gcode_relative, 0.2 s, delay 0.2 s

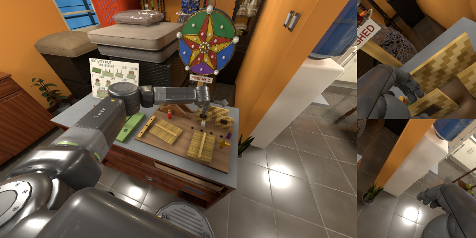R 383 -398 461, 0 0 -100, 98 -17 0, 96, tips 15 -12 123, 21 106 124, 4 106 125, -13 107 122, -28 104 102. L 618 61 109, 4 0 -100, -100 3 -4, 25, tips 15 -27 124, 23 -67 125, 6 -67 126, -10 -40 66, -22 -39 60. Base. Head 20 46. Camera 74 26 608, 64 24 -73, 34 -94 -1

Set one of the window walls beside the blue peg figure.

T2 G91 G1 X-1.1 Y1.6 Z0.8 A0.0 B0.0 C0.0 S25.7
